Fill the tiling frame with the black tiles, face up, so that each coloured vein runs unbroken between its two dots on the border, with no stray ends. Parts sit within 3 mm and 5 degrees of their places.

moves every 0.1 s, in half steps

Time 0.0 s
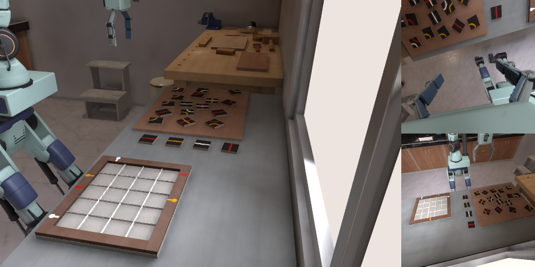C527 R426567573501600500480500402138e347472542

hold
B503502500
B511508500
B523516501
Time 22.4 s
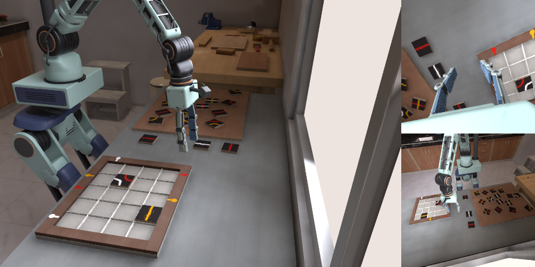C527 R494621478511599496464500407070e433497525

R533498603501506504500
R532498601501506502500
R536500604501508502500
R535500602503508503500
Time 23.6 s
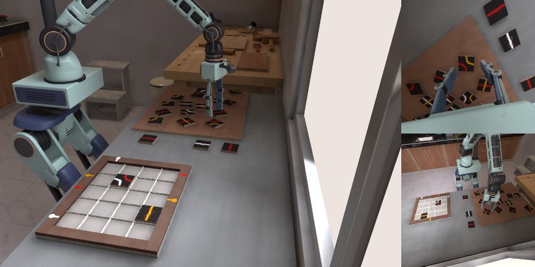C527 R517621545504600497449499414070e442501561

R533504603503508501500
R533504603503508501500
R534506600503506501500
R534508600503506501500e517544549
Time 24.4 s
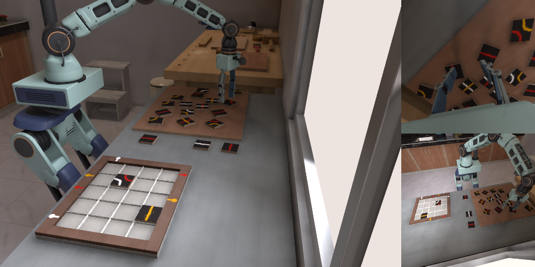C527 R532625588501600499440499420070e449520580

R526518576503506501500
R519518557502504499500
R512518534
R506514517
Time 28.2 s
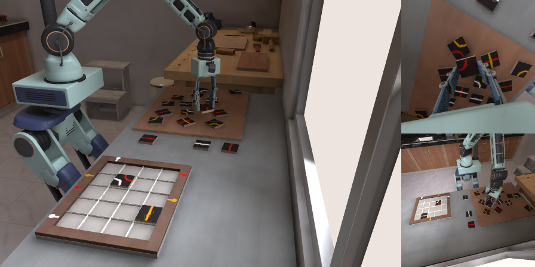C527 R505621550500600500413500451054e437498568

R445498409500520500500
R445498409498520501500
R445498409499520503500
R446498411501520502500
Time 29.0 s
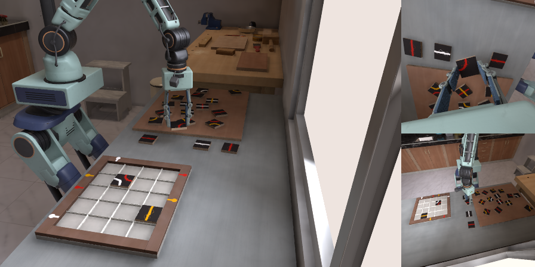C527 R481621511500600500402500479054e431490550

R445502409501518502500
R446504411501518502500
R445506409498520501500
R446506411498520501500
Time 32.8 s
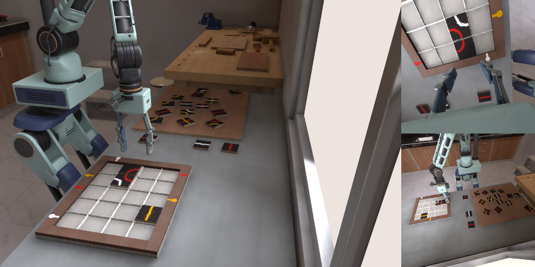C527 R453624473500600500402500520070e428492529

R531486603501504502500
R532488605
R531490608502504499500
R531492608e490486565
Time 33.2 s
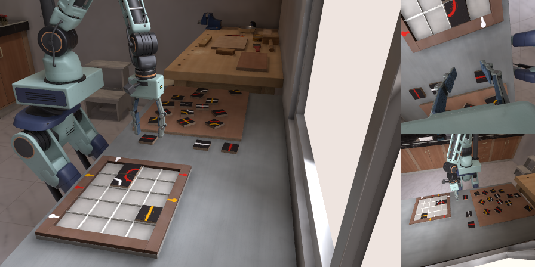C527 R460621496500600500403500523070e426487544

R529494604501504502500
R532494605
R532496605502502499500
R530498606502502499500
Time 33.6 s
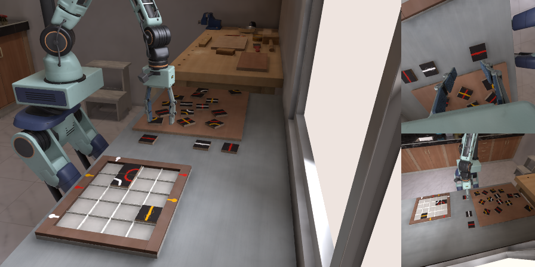C527 R467620519500600499403500525070e423485557

R531498608503504501500
R533498607
R532500605500502500500
R532500605500504500500
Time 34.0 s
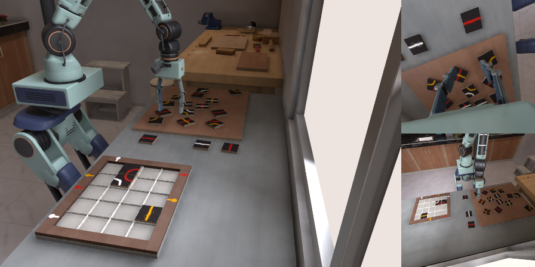C527 R475620542500600499404500528070e421485569

R532500605
R532502605502502499500
R532504605502502499500
R532504605500504500500
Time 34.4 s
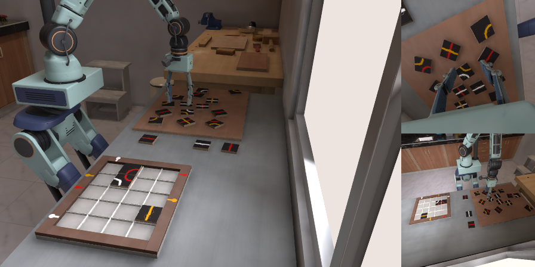C527 R482620565500600500405500530070e420488580

R530504606
R532506605502502499500e500528555
R532508605502504499500e502532554
R533508607
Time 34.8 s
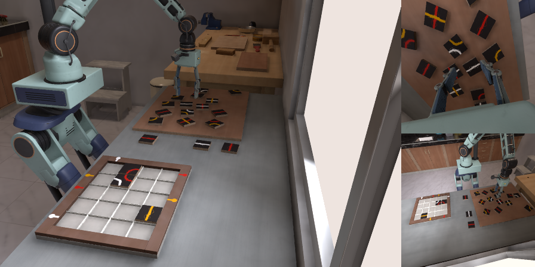C527 R489622589499600499405500533070e421495592

R532510605501502497500
R531512603501504497500
R530516600
R527518592500502500500
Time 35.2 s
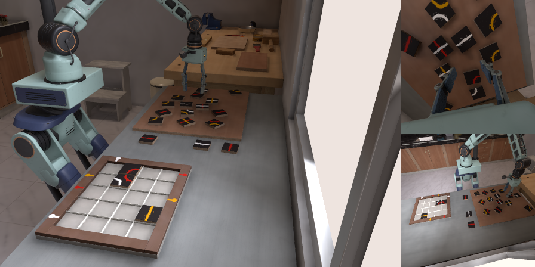C527 R496625611500600499406500535070e423504602

R522522577500502500500
R518522559502502499500
R512520534
R507516514
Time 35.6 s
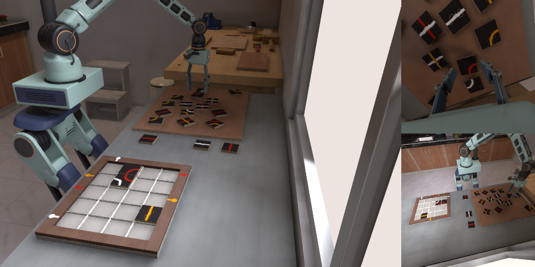C527 R499629622499600499407500536070e425512608

R502510506
hold
hold
hold
hold
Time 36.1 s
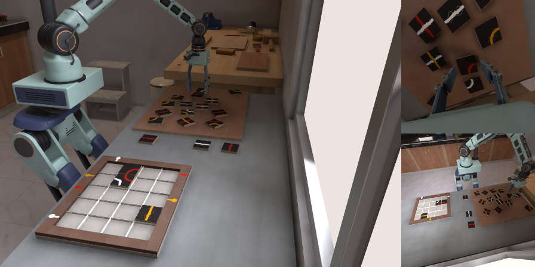C527 R499630622500600500407500536070e426513608

R501510497
R502518495500502500500
R502518495
R501512497
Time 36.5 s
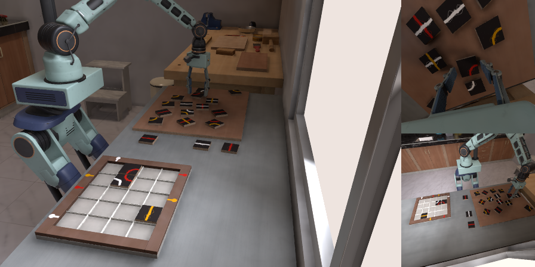C527 R499633621500600500407500537070e427514608

hold
hold
R500500500500500500478
hold
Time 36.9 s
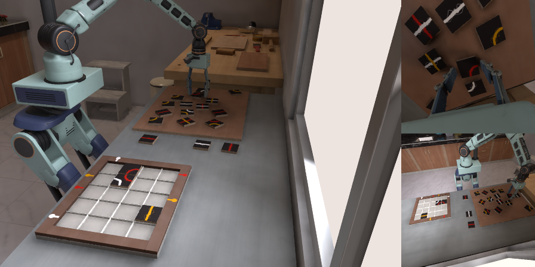C527 R499633621500600500407500537068e427515609

hold
hold
hold
hold
R500500500500500500493
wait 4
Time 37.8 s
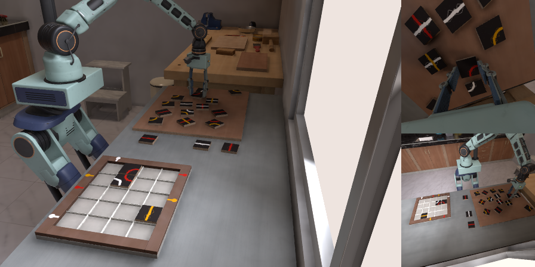C527 R500633621500600500407500537054e427515609

R500482500500498500500
R498466494500496500500
R496460470500490500500
R493464441500482500500
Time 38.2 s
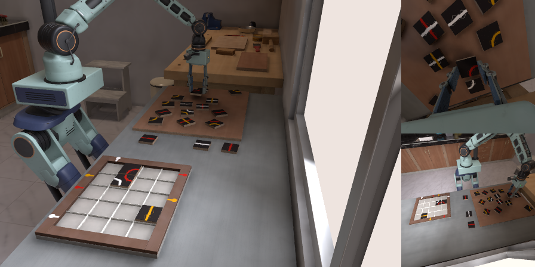C527 R499628619500600500406500533054e425511606

R490470415500476500500
R487478401500472500500
R486484393500470500500
R487486388500470500500e503466448
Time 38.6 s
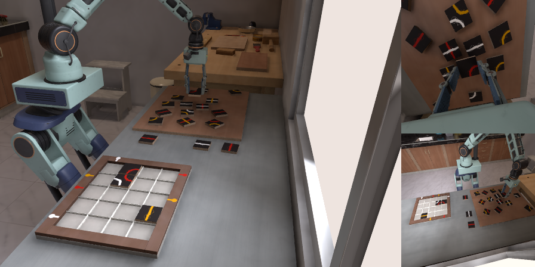C527 R496623598501600500401501513054e425500595

R487488388498470501500
R486492391498472501500
R487492388498472501500
R488494390500470500500
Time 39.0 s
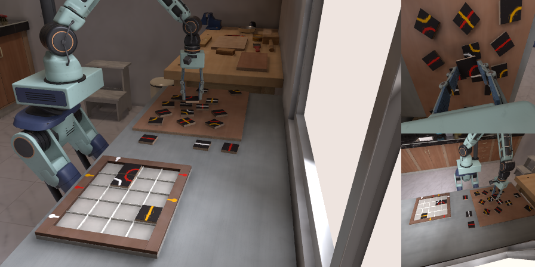C527 R493621574501600500400501491054e426494583

R488496390500470500500
R487496388498470501500
R487496388498470501500
R486496391500470500500
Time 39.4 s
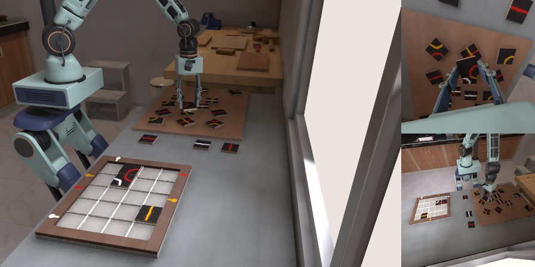C527 R490620550500600500405500469054e428490569

R486496391500470500500
R488498390500470500500
R488500390498472501500
R488500390498472501500
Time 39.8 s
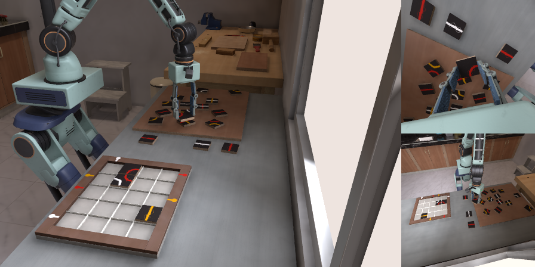C527 R487619526500600500414500449054e429489556

R488500390500470500500
R485502389500470500500
R486502391499470498500
R488502390497470499500
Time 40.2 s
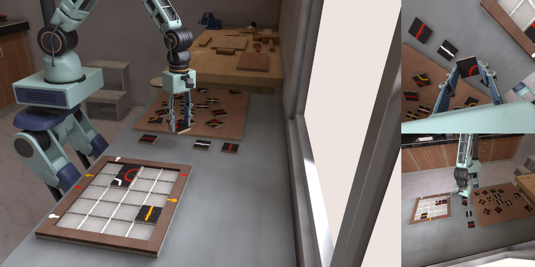C527 R484620501500600500428500431054e431491541

R488504390497470499500
R488504390500470500500
R486504391500472500500
R487506388497472499500e506530437
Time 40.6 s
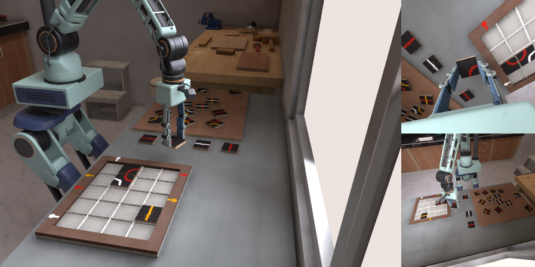C527 R481621477500600500445500416054e432496527

R488510392499470498500e506534437
R488510390499470498500
R487512394497470499500
R487516401498470501500
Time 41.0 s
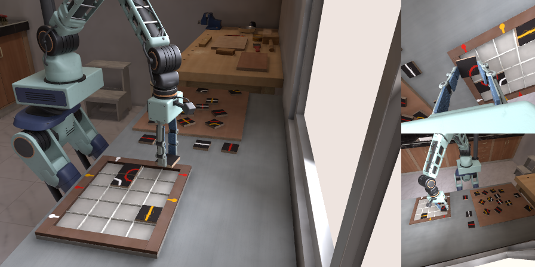C527 R478623454500600500465500406054e432504512

R491518418498476501500
R492520439499480498500
R496516463499488498500
R497514480497494499500
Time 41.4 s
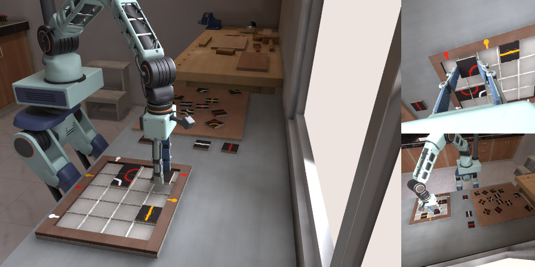C527 R476627440500600500480500402054e432512502

R502508493
hold
hold
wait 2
R500508500
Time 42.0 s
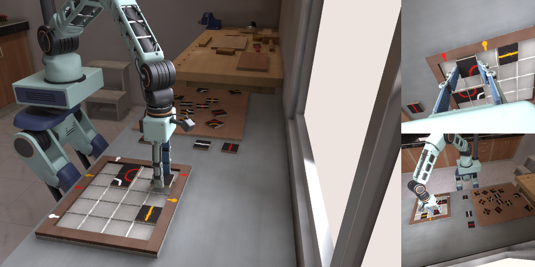C527 R476628439500600499481499402054e432513502

R500516500
R500522500
R502520499
R502514499500498500500
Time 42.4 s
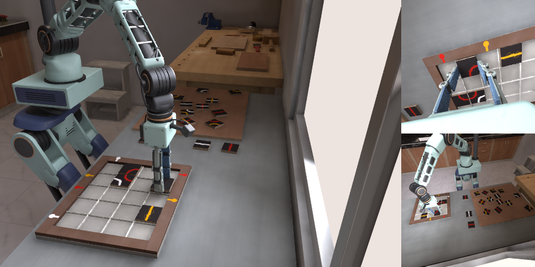C527 R476632439500600499481499402054e433515501

R500508500
hold
hold
hold
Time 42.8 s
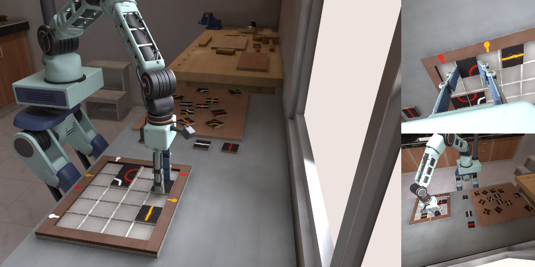C527 R476633439500600499482499402054e433516500

R500500500501500502510
hold
hold
hold
